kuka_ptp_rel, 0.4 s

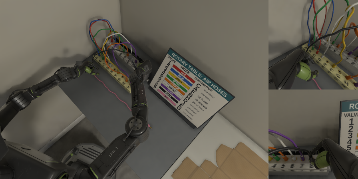R joints 88 23 -107 51 56 -31 109, 775 -179 124, 43 49 -76, 78 -63 3, 1, tips 15 35 124, 20 58 127, 6 45 63, -10 44 56, -22 42 51. L joints 47 23 -47 91 24 -64 100, 632 59 100, 30 -67 -68, -83 -54 16, 13, tips 14 -27 125, 15 -68 126, 6 -43 74, -10 -41 66, -21 -39 59. Torso joints 458. Base. Camera 204 -361 1034, 39 15 -91, 38 -92 1

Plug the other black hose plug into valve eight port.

R: GRIP(0.0)
L: GRIP(13.6)
